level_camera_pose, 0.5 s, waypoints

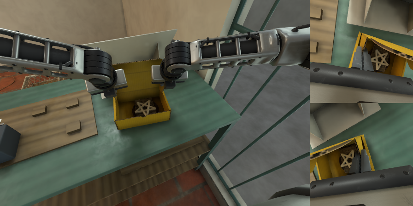R 34 348 411, -10 83 54, 99 4 12, 2. L -157 347 369, -15 83 53, 95 -3 31, 2. Base. Head -12 49. Camera 1329, 0 75 66, 100 0 0
R509587353490583554599504512002 L461587342485583553595497531002 B500500500 E500500

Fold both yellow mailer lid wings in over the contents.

R511595346483559579598501520024 L461595335482559578597498524000
